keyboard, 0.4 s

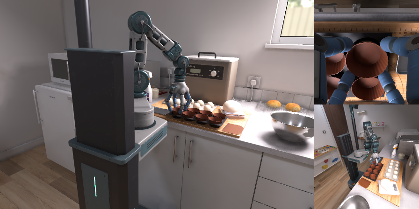R 128 365 1062, 0 100 0, -23 0 97, 65, tips 0 -41 158, 42 0 157, 0 42 158, -42 0 158. Base. Camera 1281, 1 31 95, 100 -2 0

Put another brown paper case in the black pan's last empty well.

> f2 x15 thumb 0 -1 1 middle 0 1 1
